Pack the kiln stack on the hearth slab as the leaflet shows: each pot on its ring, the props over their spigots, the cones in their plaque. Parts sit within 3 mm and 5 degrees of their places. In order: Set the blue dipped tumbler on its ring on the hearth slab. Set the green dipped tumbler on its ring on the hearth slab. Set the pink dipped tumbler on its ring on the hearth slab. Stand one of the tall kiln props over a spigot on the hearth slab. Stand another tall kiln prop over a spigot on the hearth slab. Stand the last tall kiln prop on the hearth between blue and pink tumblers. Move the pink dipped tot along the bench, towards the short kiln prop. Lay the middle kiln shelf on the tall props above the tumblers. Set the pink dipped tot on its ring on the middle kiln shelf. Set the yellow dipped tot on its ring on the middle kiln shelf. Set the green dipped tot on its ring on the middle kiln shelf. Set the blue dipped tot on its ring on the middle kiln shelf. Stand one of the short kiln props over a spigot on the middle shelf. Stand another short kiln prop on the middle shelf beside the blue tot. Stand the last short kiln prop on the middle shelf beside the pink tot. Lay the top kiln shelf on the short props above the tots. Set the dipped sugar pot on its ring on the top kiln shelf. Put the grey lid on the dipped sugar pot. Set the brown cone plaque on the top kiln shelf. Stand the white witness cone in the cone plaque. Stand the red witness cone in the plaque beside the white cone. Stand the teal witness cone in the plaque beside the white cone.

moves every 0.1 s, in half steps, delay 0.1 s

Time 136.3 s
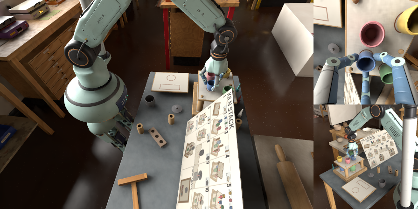C550 R557634392500600500586500449040t500473646i525514646m476514646e485522398

hold
R500500500
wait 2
Rt500504498i495497498m506497498
Rt500501500i499500500m501500500
Rt500498500i502501500m498501500
Rt500496500i503502500m497502500
hold
Rt500497500m498501500
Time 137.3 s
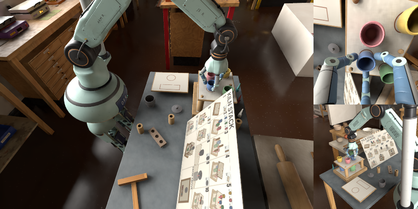C550 R557634392500600500586500449047t500469647i528516646m473516647e485522398

Ri499500500
Ri499500500m499500500
R501490499t500497500i502501501m497501500
R503472497
R514456488500502500500t500503500i498499500m503498500
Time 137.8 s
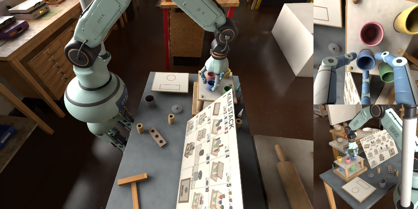C550 R557631392500600500586500449052t500465647i530517647m470517647e484521398

R532450475500504500500t500508499i493496498m509495498
R554458458500508500500t500501500i498499500m502499500
R569478439500510500500t500504499i494496499m505497499
R574494424500510500500t500498501i502501501m497501501
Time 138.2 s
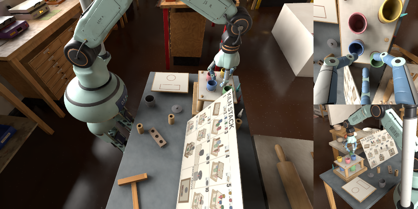C550 R567622383500600500583500444042t500470646i525515646m475514646e488526394

R570504415500510500500
R560518414500512500500
R546536417499512499500i501501500
R533560424499510499500
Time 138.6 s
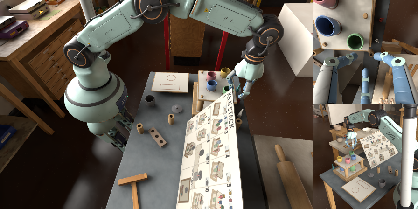C550 R581626365499600501578501437046t500469647i527516647m473515647e498545385

R521582440499506499500
R513590460499504499500
R505582480
R501568493
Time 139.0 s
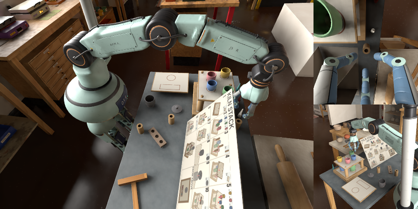C550 R584644355499600500576501435046t500469647i527516646m473515647e503562379

R500550497
R500534500
R500518500
R500510500
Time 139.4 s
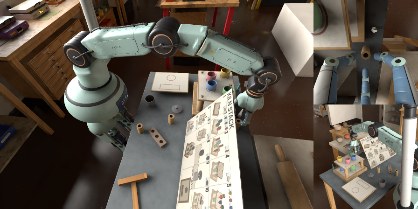C550 R584652355500600500576500435046t500469647i527516646m473515647e504565379

hold
R500500500
hold
hold
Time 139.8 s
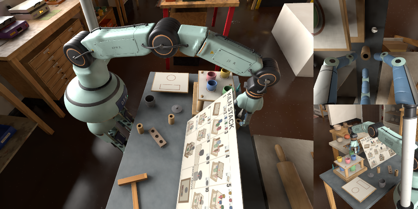C550 R584652355500600500576500435046t500469647i527516646m473515647e504566379

R500516500500502500500
R500532500
R500538500
R501534501t500506499i496498500m505498500
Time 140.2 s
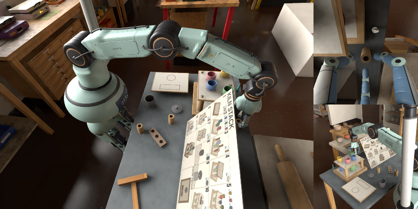C550 R584657355500600500575500434046t500469647i527516646m473515647e505569378

R499526501
R500516500t500506500i496497500m505498500
R500508500t500505500i496497500m505497500
R500504500t500504500i496497500m504497500
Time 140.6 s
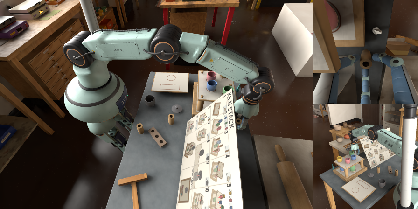C550 R584662355500600500575500434033t500476647i522513646m479513647e505572378

Rt500505500i496498500m505497500
Rt500505500i496498500m505497500
Rt500502500i496498500m505497500
Ri499499500m502499499
Rt500505498i495497498m506496497
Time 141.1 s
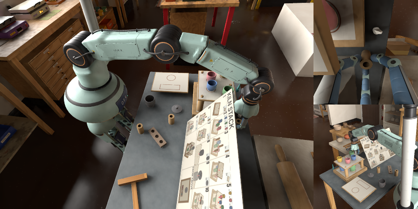C550 R584662355500600500575500434026t500479647i519511647m482510648e505571378

Rt500509496i491495495m510494494
R500498500t500510495i489494494m512493493
R500482500t500509496m512493494
R500462500t500507497i491496496m510494495
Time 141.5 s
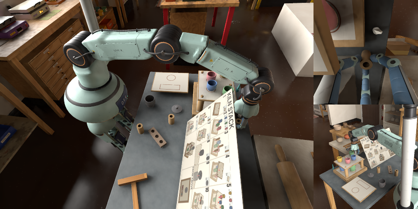C550 R584660355500600500575500434023t500481646i518510646m483510646e505570379

R500438500t500506498i493497497m508495496
R500420500
R500406503
R500398508500504500500
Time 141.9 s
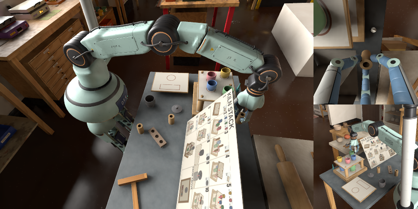C550 R584644355500600500575500434024t500480647i518510646m483510647e503561379

R501398523500508500500
R498402540501514501500
R496416557501520501500
R498426572500526500500
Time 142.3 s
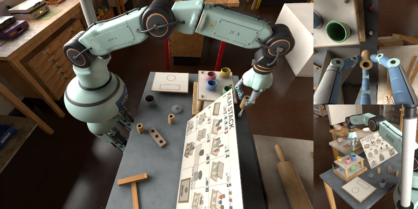C550 R583623364500600500568500426024t500480647i518510646m483510647e500548384

R495444584500530500500
R495460592500534500500
R496484598501536501500
R496508598501534501500t500508497i491495496m510493495
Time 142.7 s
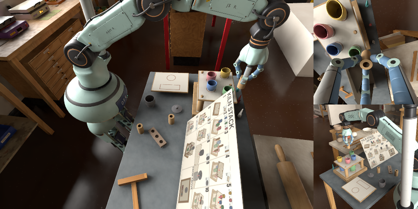C550 R582614383500600500547500412024t500480647i518510646m483510647e497539394

R496532576500528500500i490495496m511493495
R497546552500520500500t500509496i490494495
R499544527t500507497i491495496m510494495
R500536508i493496497m508494496
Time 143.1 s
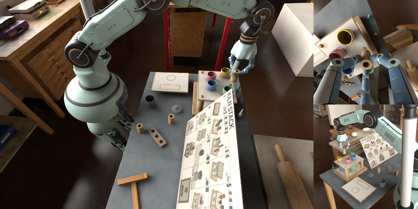C550 R582622396500600500533500406024t500481646i518510646m483510647e498539400

R499524501500502500500t500506497i493497497
R500512500
R500504500
hold
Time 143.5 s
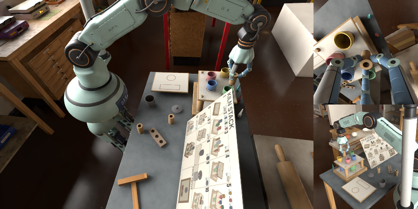C550 R582626396500600500532500405024t500480646i518510646m483510647e498540400

hold
hold
R499502501
R496504502
R496502502
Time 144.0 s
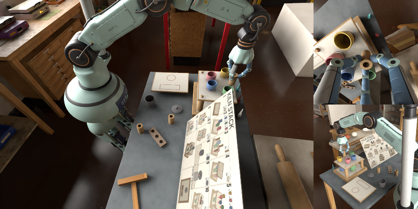C550 R581626396500600500533500405024t500480646i518510646m483510647e498539400

R499500501
R500504500
R500510500
R500512500
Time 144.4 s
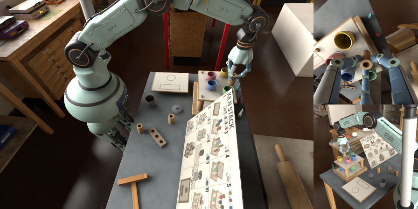C550 R581627396500600500533500405024t500480646i518510646m483510647e498540400

R500510500
R500510500
R500512500
R500512500
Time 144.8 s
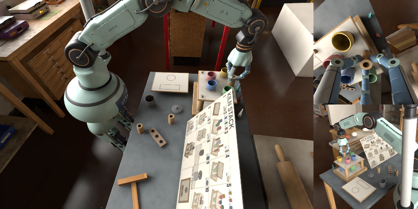C550 R581630396500600500533500405024t500480646i518510646m483510647e499541400

R500508500
R500500500t500507498i493496497m509495496
hold
R500500500
hold
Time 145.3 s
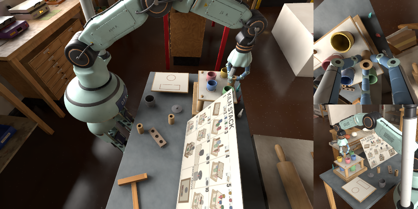C550 R581630396500600500533500405024t500481647i518510646m483510647e499541400

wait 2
Rt500505498i495497498m506496497
Rt500501500i499499500m501499500
Rt500498500i501501500m499501500
Rt500496500i503502500m497502500
Rt500496500i504502500m497502500
Rt500497500
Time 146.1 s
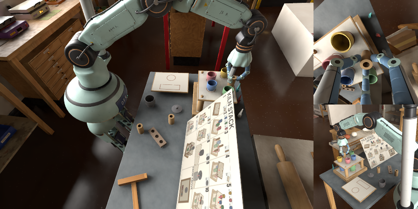C550 R581630396500600500533500405029t500478647i520512646m481511647e499541400

Rt500498500i501500500m498501500
hold
R500494500t500497500i502501500m497502500
R500478500
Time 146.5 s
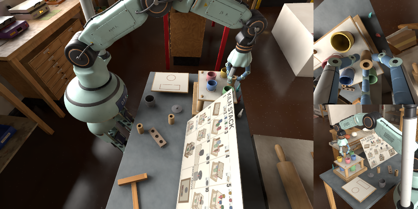C550 R581629396500600500533500405035t500474647i522512646m478513647e498540400

R493460499t500495500i504503500m495503500
R476448491
R453454480
R426478471
